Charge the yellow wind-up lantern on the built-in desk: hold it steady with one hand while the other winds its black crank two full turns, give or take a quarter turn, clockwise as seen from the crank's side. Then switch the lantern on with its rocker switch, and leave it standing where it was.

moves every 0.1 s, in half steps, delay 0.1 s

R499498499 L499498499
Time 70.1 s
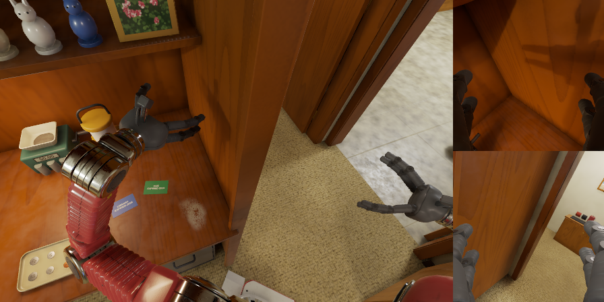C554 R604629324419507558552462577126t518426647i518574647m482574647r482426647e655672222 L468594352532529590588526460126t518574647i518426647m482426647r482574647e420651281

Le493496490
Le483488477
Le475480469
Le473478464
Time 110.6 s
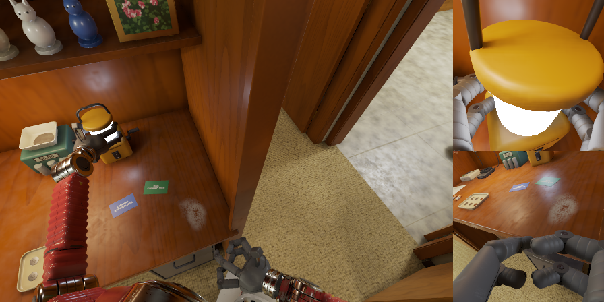C554 R498665285419537546558532575000t500500647i518511608m482511608r482489608e621638224 L393653383489539591598490516075t518548647i518456647m482452646r482545646e429624253

Lt500506500i500491500m500494500r500508500
Lt500508500i500488500m500492501r500510501
Lt500505500i500492500m500496500r500506500
Lt500501500i500497500
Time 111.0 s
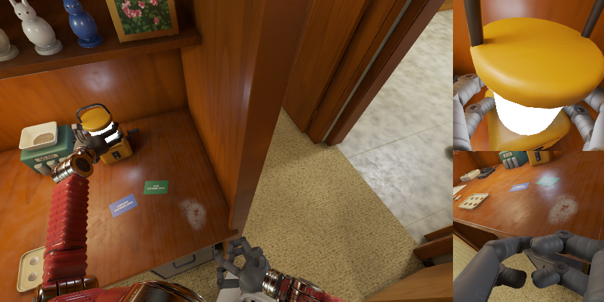C554 R498665285419537546558532575000t500500647i518511608m482511608r482489608e621638224 L392654383489539591598490516091t518555647i518448647m482447647r482553647e429624253

Lt500498500
L499496497t500499500m500499500r500501500
L503492488t500503500i500496500m500496500r500504500
L504488476t500507500i500493500m500492500r500508500
L503482462t500510500i500490500m500490500r500510500
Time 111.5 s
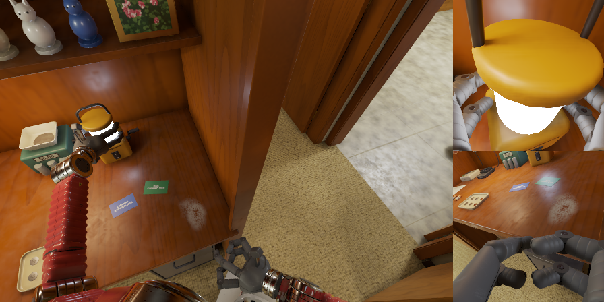C554 R498665285419537546558532575000t500500647i518511608m482511608r482489608e621638224 L393653382489539591598490516093t518554647i518446647m482446646r482554647e429624252

L504476450t500509500i500491500m500491500r500509500
L507470438m500495500
L510468430t500502500
L510464423
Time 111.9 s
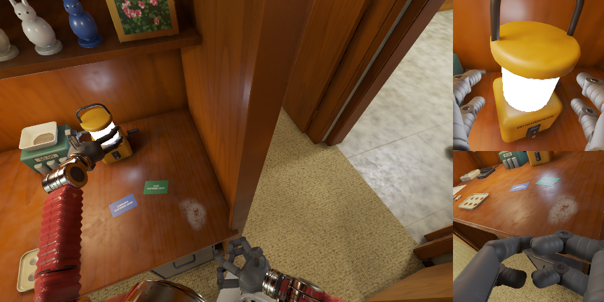C554 R498665285419537546558532575000t500500647i518511608m482511608r482489608e621638224 L394648370489539591598490516115t518566647i518435647m482435647r482565647e430625237

L509466424e514502428
L508470433e513500437
L507476449
L505480463
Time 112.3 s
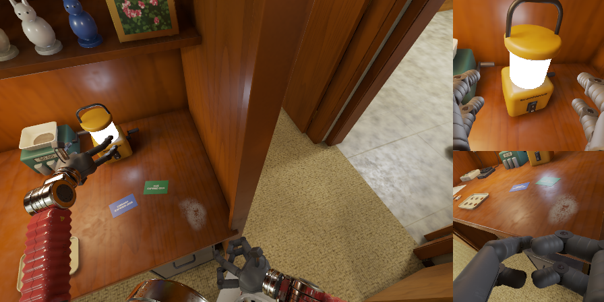C554 R498665284419537546558532575000t500500647i518511608m482511608r482489608e621638224 L396642356489539591598490516115t518566647i518434647m482435647r482566647e432625224

L504486472
L501490484
L501496496
hold
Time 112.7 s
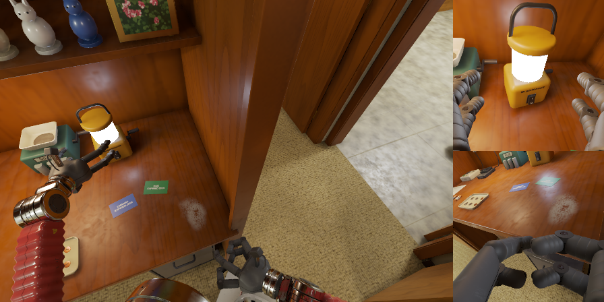C554 R498665285419537546558532575000t500500647i518511608m482511608r482489608e621638224 L396640351489539591598490516115t518566647i518434647m482435647r482566647e432624220

hold
hold
hold
hold
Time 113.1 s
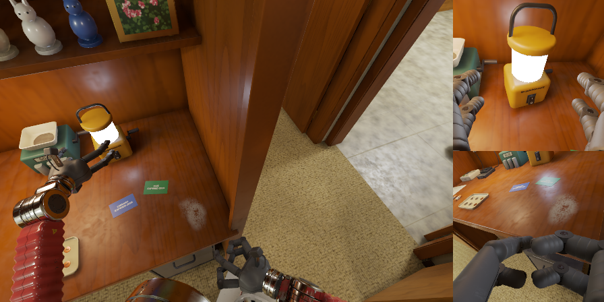C554 R498665285419537546558532575000t500500647i518511608m482511608r482489608e621638224 L397640351489539591598490516115t518566647i518434647m482435647r482566647e432624220

hold
hold
hold
hold
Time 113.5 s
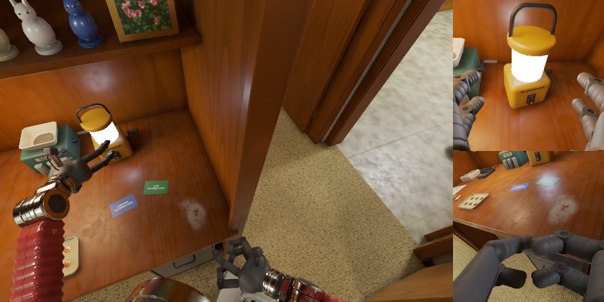C554 R498665285419537546558532575000t500500647i518511608m482511608r482489608e621638224 L397640351489539591598490516115t518566647i518434647m482435647r482566647e432624220

done
